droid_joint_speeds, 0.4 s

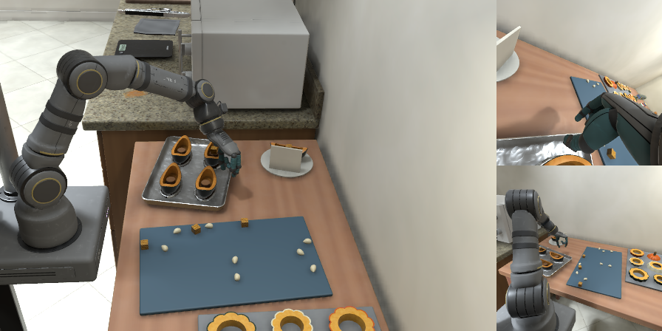R joints -32 23 -2 95 -41 62 102, 502 140 941, 0 0 -100, 62 -78 0, 17, tips 13 19 104, 13 60 105, 6 37 62. Torso joints 502. Base. Camera 412 -975 1746, 10 81 -58, 99 -9 5

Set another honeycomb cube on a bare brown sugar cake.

[0.18, 0.13, -0.18, -0.17, 0.15, 0.21, 0.16, 0.79, 0.000, 0.000, 0.000, 0.000, 0.000, 0.000, 0.000, 0.000, 0.000, 0.000, 0.000, 0.000, 0.000]
